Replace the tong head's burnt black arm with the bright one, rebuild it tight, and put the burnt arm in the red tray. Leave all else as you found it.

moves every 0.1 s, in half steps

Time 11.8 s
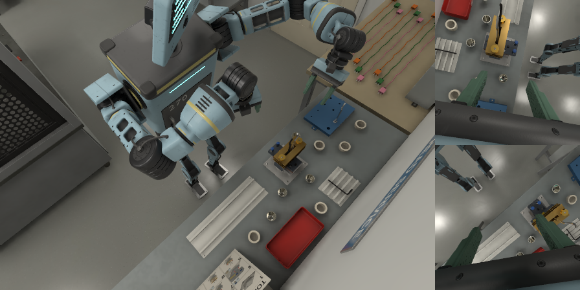C561 R509681382505598518597491523089e446649330 L573695403463586466431500572065e569660496

R533524469512536499496 L486534412500498500495
R533524469514536499500 L483538424e505496440
R535524469514534497495 L482544438
R535524469512534499500 L480548454498500500500
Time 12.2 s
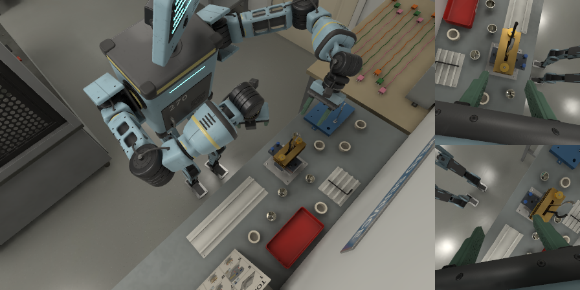C561 R516686376512596526599489496080e445654327 L569704387464587466431499572060e571660482

R533524469512536499496 L479552468
R535524469512536499500 L482544480
R535522469514534499495 L485534487
R535522469514534499500 L491518493
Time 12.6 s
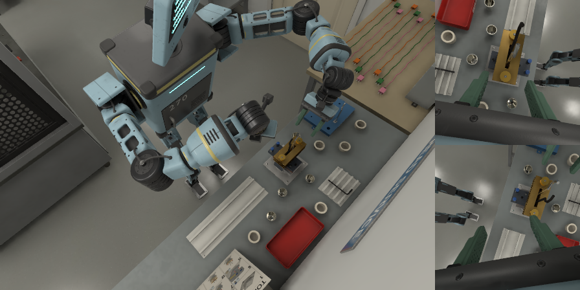C561 R524691369519593532594491468071e444659325 L566713383463586465431500572060e572664478

R535524467512536499496
R533524469512536499500
R533524471512534499496
R533524473514534499500
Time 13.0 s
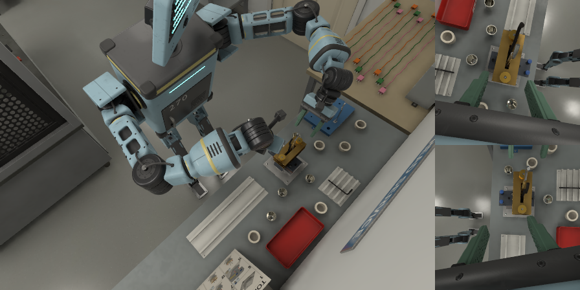C561 R532697362528589534582495444063e443664324 L566713383464586465431500572060e572664478

R532524477514534499497
R530526481510530499500
R527532486506522499500e504512500
R528544499504512498500e510516505
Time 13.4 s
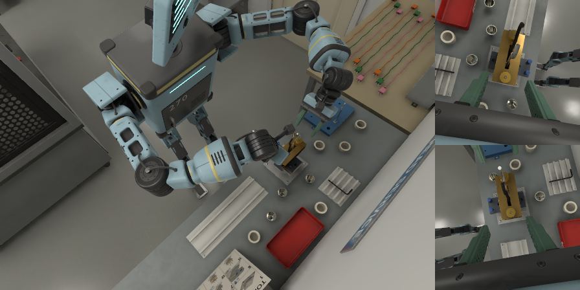C561 R538703358536587535570500428060e444668323 L566713383464586465431500572060e572664478

R531556509
R527552515
R517538514
R507520509 L500500500
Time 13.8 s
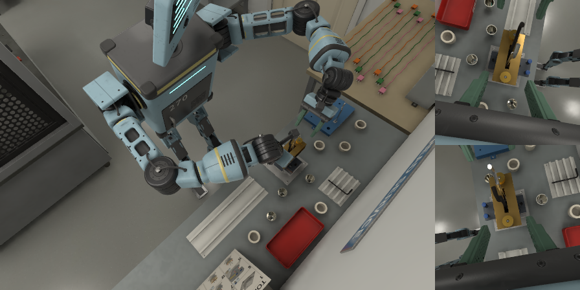C561 R543713361536586535569500428060e448673326 L566713383464586465431500572060e572664478

R502506502
hold
hold
L498516498500500500494
R500504500500500500491 L494532495500500500485
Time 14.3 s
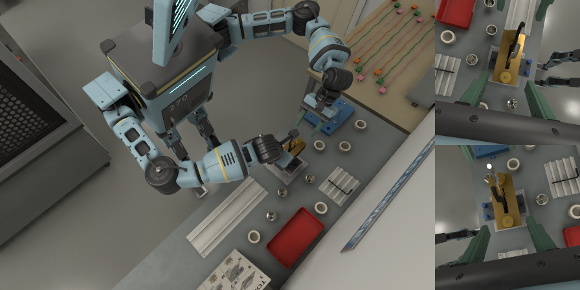C561 R543713361536586535569500428060e448673326 L566714382464586465431500572054e572664478

R502520504 L493542493
R505538509500500500480 L495544493500502500492
R509550511 L495546493
R509552511500502500472 L495544493500500500495e501510492
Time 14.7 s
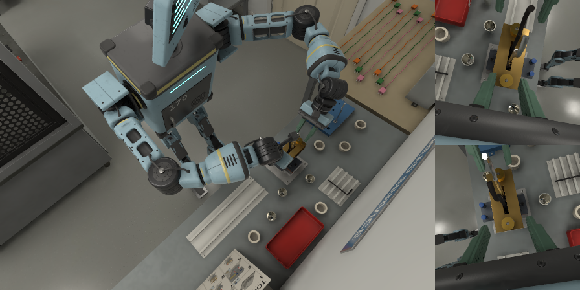C561 R544720363536586535569500428060e449677327 L564724381463586466431500573037e572669476

R507546511 L494538495
R505536512500500500478 L496526500500500500495
R508520521 L505514514
R514508527 L514504527
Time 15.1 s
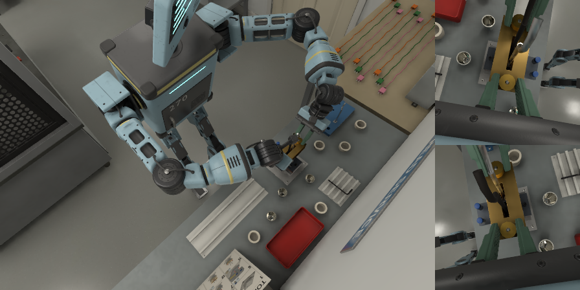C561 R546728365537586534569500427027e451681328 L564730381463586465431500573027e572670476

R519502516 L521502516
R516500495 L519500494
R489500469 L491498467
R462498452 L462498452
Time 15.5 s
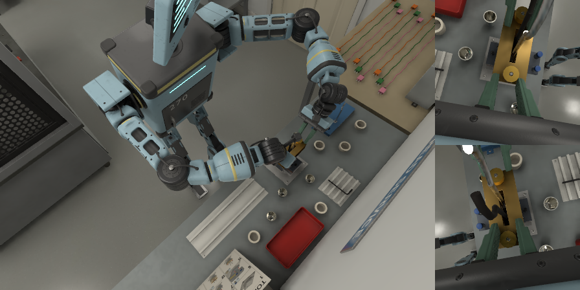C561 R548728366536587535569500428027e452681330 L565730382462586466432499573028e572671475

R457500466 L461498466
R474500500 L476498498
R511498533 L511500535
R540498548 L540500548
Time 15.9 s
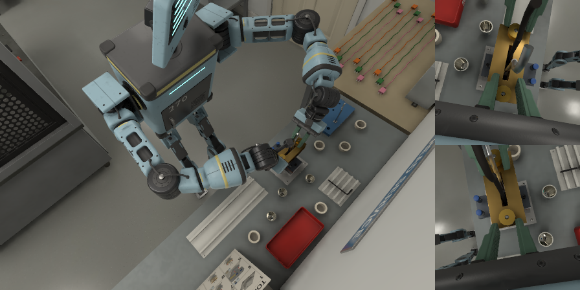C561 R543729363537586534568500427027e448681326 L561730379463586465431500573028e572671475

R541498534 L543502532e501498516
R524498500 L524502498
R489498467 L489498465
R460500452 L460500452
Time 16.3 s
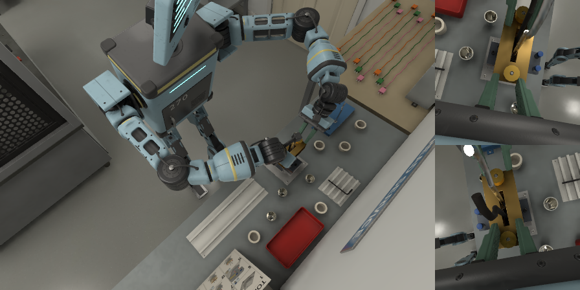C561 R548728366536587535569500428027e452681330 L566730382463586466432499573028e572671475

R459500466 L459498466
R476500500 L476500500
R511500535 L511502535
R540498548 L540498548
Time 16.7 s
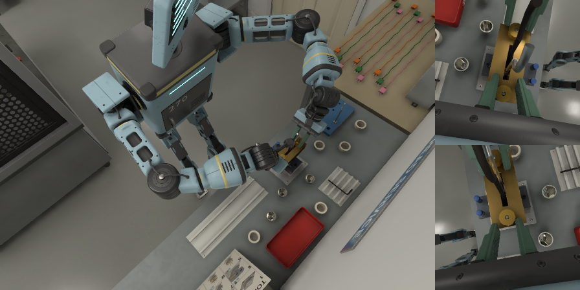C561 R543728363537586534568500427027e448681326 L561730379463586465431500573028e572670475

R541500534 L541502530
R524500502 L526500498
R489500465 L489498465e497494466
R460500452 L460498452e497490462
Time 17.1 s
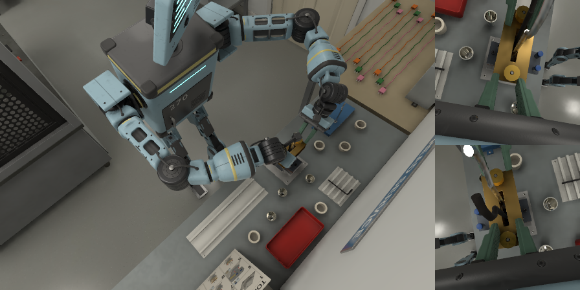C561 R548728366536587535569500428027e452682330 L566730382462586466432499573028e572671475

R457500466 L459498466e498492482
R476502498 L476500498
R513498535 L511498533
R538502550 L540502550
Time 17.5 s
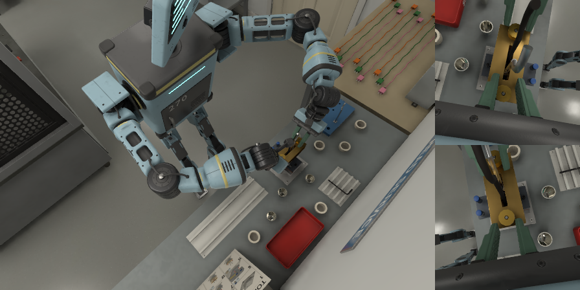C561 R542728362537586534568500427027e448681326 L560729378463586466432500573028e572670475

R541500534 L543504532
R524500502 L524502498
R489500467 L489498463
R460500452 L460498452
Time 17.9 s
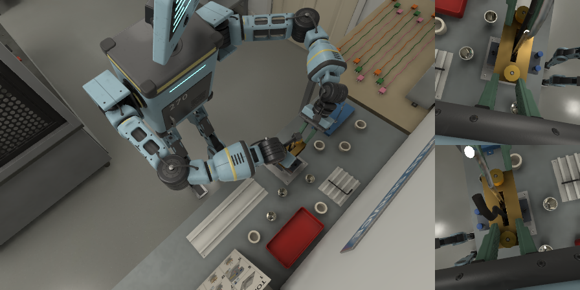C561 R548728366536587535569500428027e452681330 L566730382462586466432499573028e572671475

R457502466 L459498466
R476502498 L476500498
R511502535e515490509 L511502535e503494534
R540498550 L540498548
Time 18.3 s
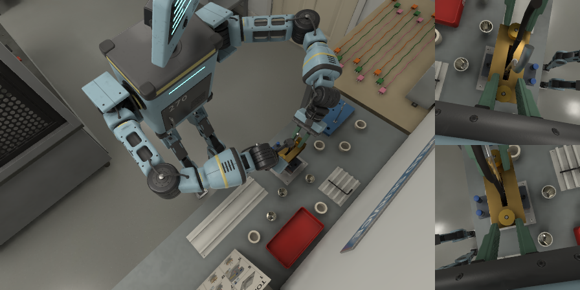C561 R543728363537586534568500427027e448681326 L561730379463586465432500573028e572670475

R541498534 L541500530
R524500502 L524500498
R489500465 L489498465
R460500450 L460500452
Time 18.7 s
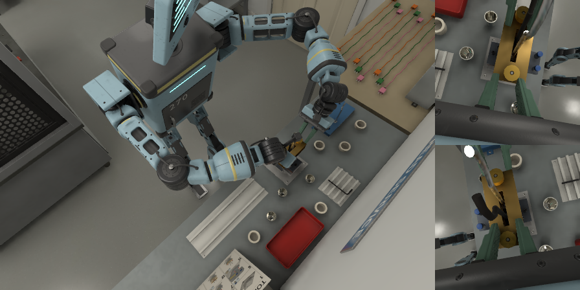C561 R548728366536587535569500428027e452681330 L566730382463586466432499573028e572670475

R459500466 L459500466
R476500500 L476500500
R511500535 L511502535
R540498548 L540500548
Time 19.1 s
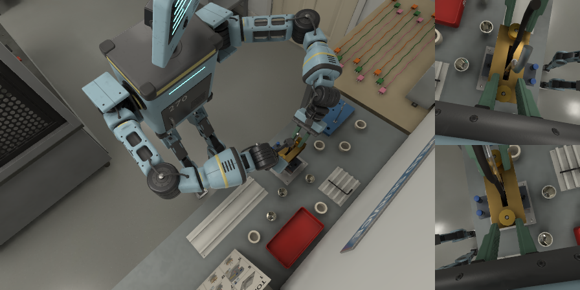C561 R543728363537586534568500427027e448680326 L561729379464586465431500573028e572670475

R541500534 L541502532e501498516
R524500502 L526500498
R489500465 L489498465
R460500452 L458500452
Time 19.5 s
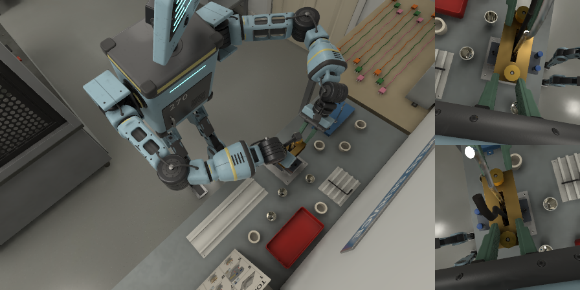C561 R548728366536587535569500428027e452681330 L566730382463586466432499573028e572670475

R457500466 L459500466
R474500496 L476500498
R504500518 L505500516
R526500520 L526500520
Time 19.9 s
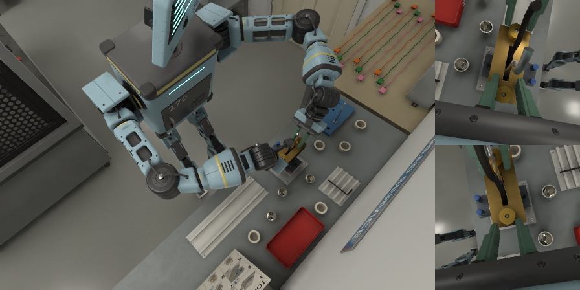C561 R542728362537586534568500427027e447681326 L560730378463586466431500573027e572670474

R525500516 L523500514
R509500507500500500500
L500500498
hold
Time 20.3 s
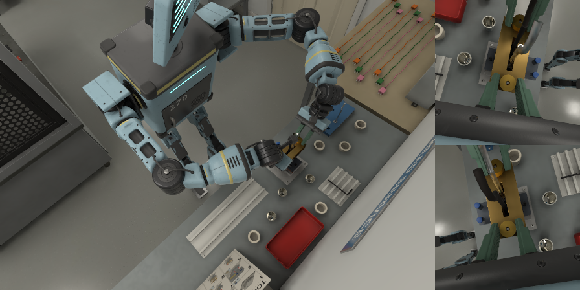C561 R545728364537587534569500427027e450681328 L563729380463586466431500573027e572670475

hold
hold
hold
R500500500
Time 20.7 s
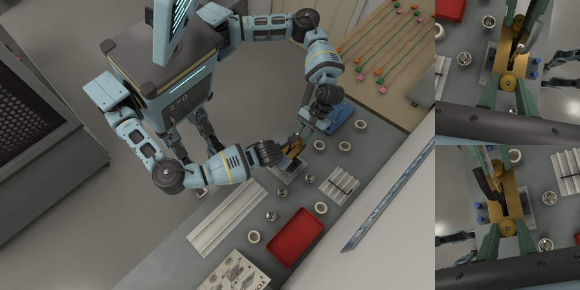C561 R545728364537587534569500427027e450681328 L563730380463586466431500573027e572670475

hold
hold
R508500517 L507500517
R515498530 L513500529
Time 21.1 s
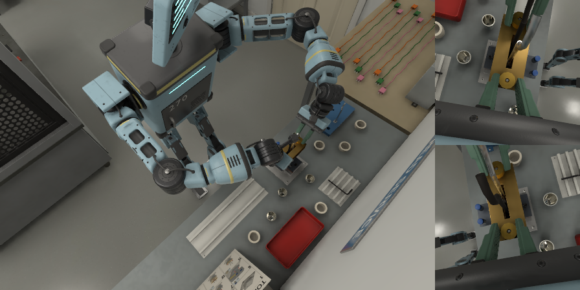C561 R547728366537586534568500427027e451681329 L564729382463586465431500573028e572670476

R521498516 L521498514
R517500493 L515500489
R489500465 L487500465e497492466
R460500452 L460500452
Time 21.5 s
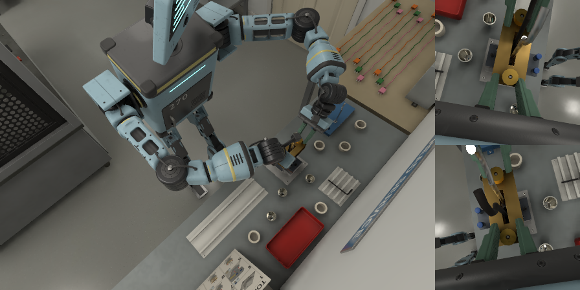C561 R547727365536587535569500428027e452681330 L564730381463586466432499573028e572670475

R457500464 L459498466
R474502498 L476500498
R509500533 L511500535
R540500548 L540498548
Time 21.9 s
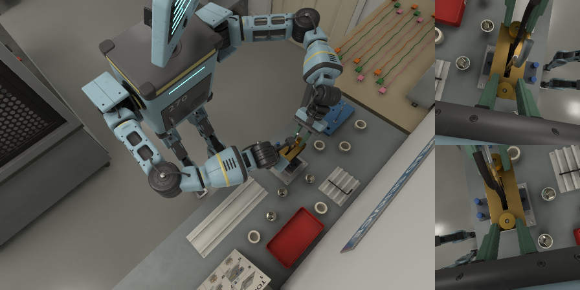C561 R543728363537586534568500427027e448681326 L561729379464586465431500573028e572669475

R541500534 L543502532
R524500500 L526500498
R489500465 L489498465
R460500450 L458500452
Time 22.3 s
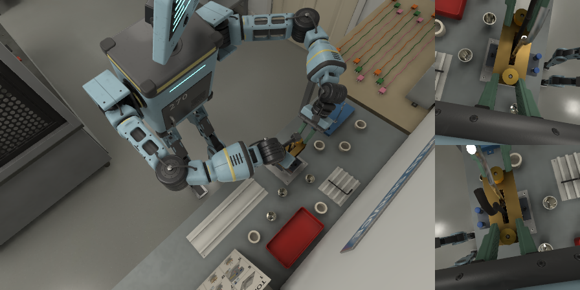C561 R547727365536587535569500428028e452681330 L564729381462586466432499573028e572670475

R457502466 L459498466
R476500498 L478500500
R511500535 L511502535e503492534
R540500548 L540498548
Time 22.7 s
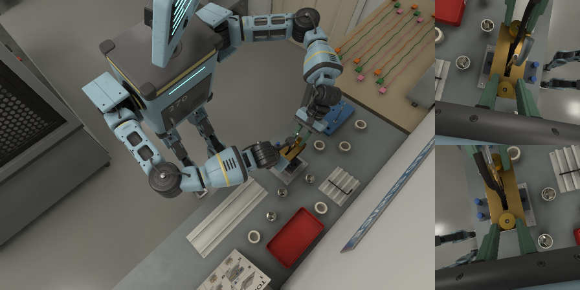C561 R545728364537586534568500427027e448681326 L562729380464586465431500573028e572669475

R541500534 L541502530
R524498502 L524500498
R491500467 L489498465
R460500450e459494466 L460498452
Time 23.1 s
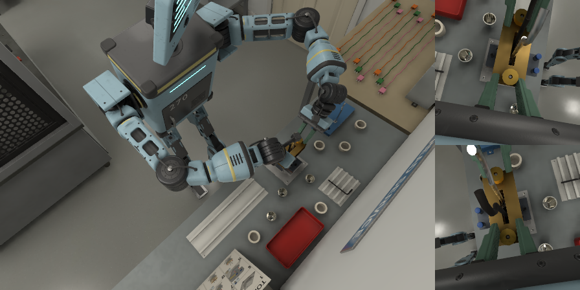C561 R547727365536586535569500428027e452681330 L564729381462586466432499573028e572670475

R457502466 L459498468
R474500498 L476500498
R511502535 L513502533
R540498548 L542498548
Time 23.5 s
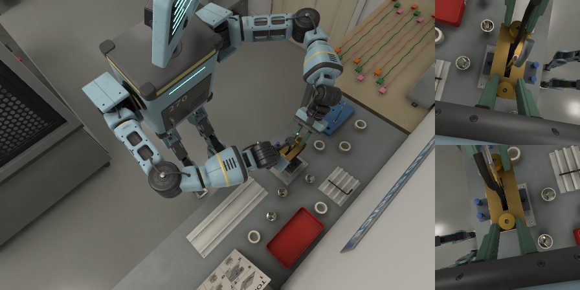C561 R545727364537586534568500427027e448680326 L562729380464586465431500573028e572669475

R541500532 L541502532
R524500498 L522500496
R489500465 L487498463
R460500452 L460500452e497490462
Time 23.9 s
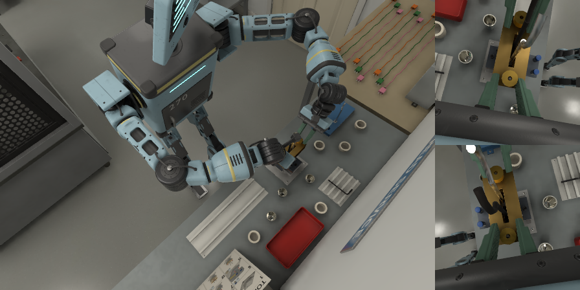C561 R546727365536587535569500428027e452681330 L563729380462586466432499573028e572670475

R459502466 L463502470
R478500502 L480502504
R513500537 L513502537
R540498548 L540498548
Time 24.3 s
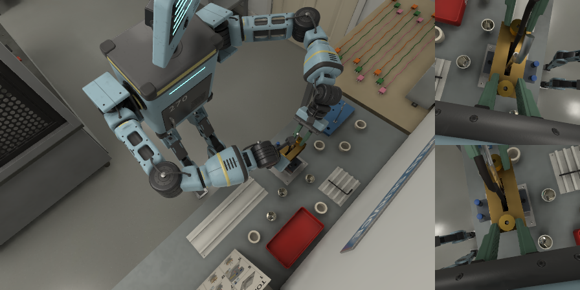C561 R545727365537586534568499427028e448681326 L563729381464586465431500573028e572669475

R539500532 L538502528
R520500496 L521500494
R487500463 L487498463
R462500452 L460500452
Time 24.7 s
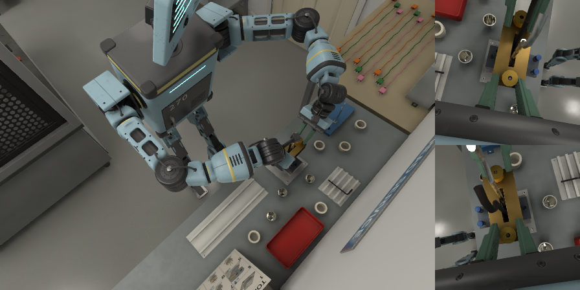C561 R546727364536587535569500428027e452681330 L564729380462586466432499573028e572670475

R461502468 L463500470
R476500500 L478502500
R504502518 L506502521
R526500520 L526498520e501496514
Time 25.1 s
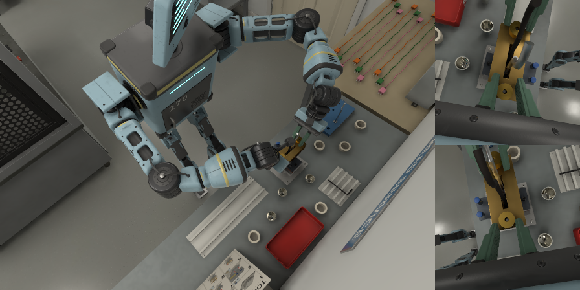C561 R544727363537586534568500427027e447681326 L561729379463586466431500573027e572670474

R521500514 L521500512
R508500505 L508500503
hold
hold
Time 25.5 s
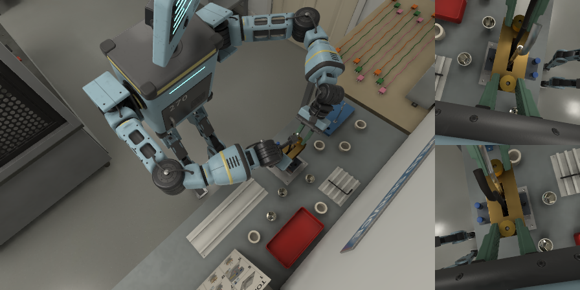C561 R545727364537587534569500427027e450681328 L563729380463586466431500573027e572669475

hold
hold
R500494500500500500525 L500482500500500500510
R500490500500500500540 L500462500498500500511
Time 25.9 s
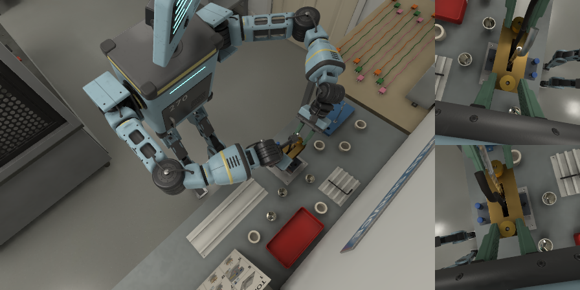C561 R546727364537586534569500427035e450681328 L563726380463586465431500573038e572669475

R504492502502500498540 L507450509493500505500
R507504507505500494528 L516446518489500511500
R513520513513500487500 L526446524487500515500
R518532518520500480500 L528446525484500517495
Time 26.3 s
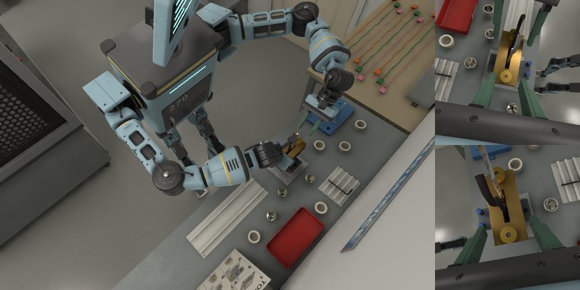C561 R548729367542581540569500427070e449684328 L567715384456580458431500572038e572668481

R520538520524500476500 L528448525484500519500
R522536520522500474500 L528448527484502519493
R520536518520502476500 L530450527484500517500e498502526
R515530515518502482500 L528450525484500517500e496498524
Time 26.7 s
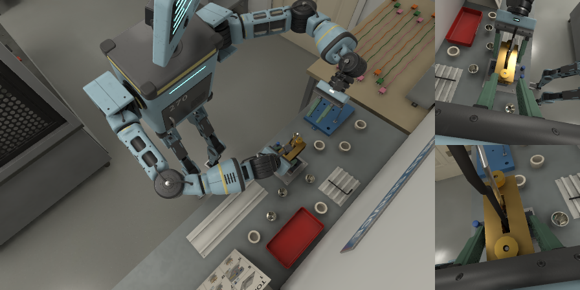C561 R552737371556565552568500427070e446698328 L574703390446568449431500573031e572669488

R507516509511500489500 L520458520487500513500
L513474513491500509500
L507488507
L502496502498500502503
